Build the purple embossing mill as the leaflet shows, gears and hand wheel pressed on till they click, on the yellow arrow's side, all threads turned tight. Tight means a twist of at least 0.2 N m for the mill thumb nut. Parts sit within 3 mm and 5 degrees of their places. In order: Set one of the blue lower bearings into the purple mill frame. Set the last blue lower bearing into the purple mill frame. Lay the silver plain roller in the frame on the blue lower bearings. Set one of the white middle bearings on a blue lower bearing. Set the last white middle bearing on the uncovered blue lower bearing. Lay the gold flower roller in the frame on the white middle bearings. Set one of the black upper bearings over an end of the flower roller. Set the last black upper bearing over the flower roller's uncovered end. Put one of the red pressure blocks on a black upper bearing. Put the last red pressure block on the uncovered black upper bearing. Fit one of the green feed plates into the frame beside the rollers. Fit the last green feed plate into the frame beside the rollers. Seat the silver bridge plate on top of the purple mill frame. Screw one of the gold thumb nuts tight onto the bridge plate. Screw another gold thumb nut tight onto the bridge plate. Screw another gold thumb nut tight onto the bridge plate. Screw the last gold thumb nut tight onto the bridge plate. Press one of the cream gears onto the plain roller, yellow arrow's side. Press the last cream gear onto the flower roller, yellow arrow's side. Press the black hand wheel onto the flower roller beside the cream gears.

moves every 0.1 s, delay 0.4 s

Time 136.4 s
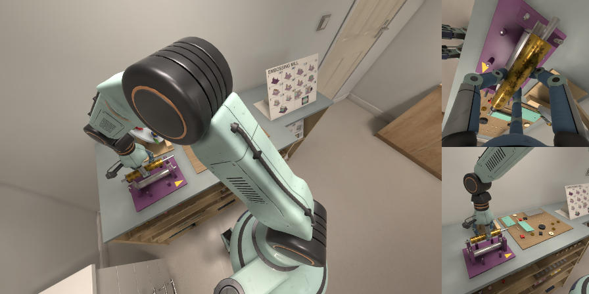C556 R421642319501600501447500585037t500477647i523517649m478517649e487531290

hold
R501505500499500500500
R502512500
R501516500
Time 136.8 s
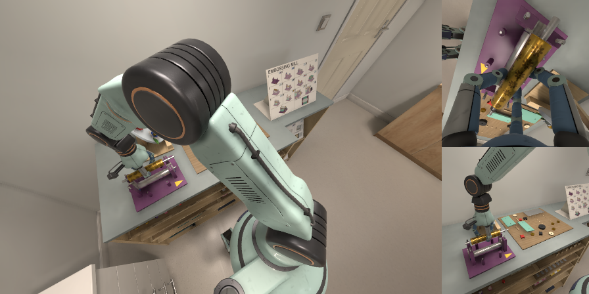C556 R421643319501600501447500585037t500477647i523517649m478517649e486531290

R500515500
R500509500
hold
hold
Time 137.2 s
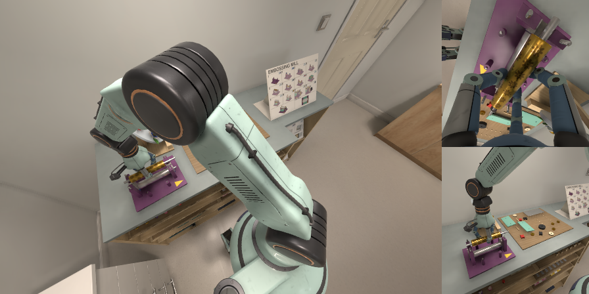C556 R421647319501600500447501585037t500477647i523517649m478517649e486532291

hold
hold
R500501500
R501504500499501501500
R501506500
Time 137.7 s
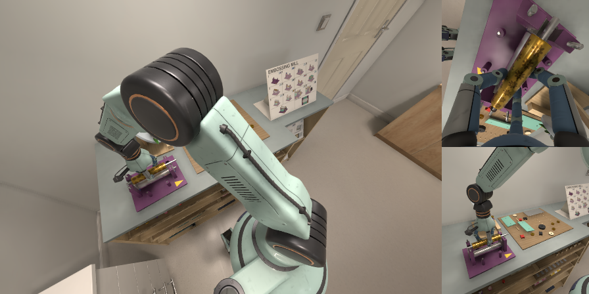C556 R421650319501600500447501585037t500477647i523517649m478517649e484534292

R500506500500500501500
R499507500
R500507500
R500504500
hold
